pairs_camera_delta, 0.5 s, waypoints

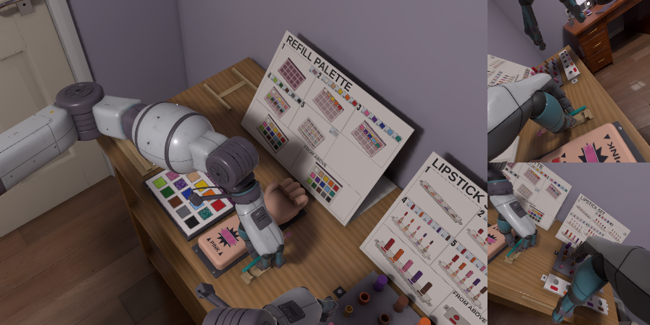R 79 303 896, 0 59 81, 83 -45 33, 119, tips 21 -14 152, 30 130 154, 6 130 155. L 35 214 1114, -1 60 80, -65 -61 45, 4, tips 21 -45 153, 29 -69 154, 6 -70 155. Camera 1083, 0 -59 -81

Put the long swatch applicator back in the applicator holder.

R: position x=+0 y=+0 z=+0 | L: position x=-2 y=+17 z=+21 rotation rx=+0.7 ry=+2.1 rz=+3.0 grip=-4 thumb thumb_x=+1 thumb_y=-27 thumb_z=-11 index index_x=+0 index_y=+18 index_z=-8 middle middle_x=+0 middle_y=+10 middle_z=-5
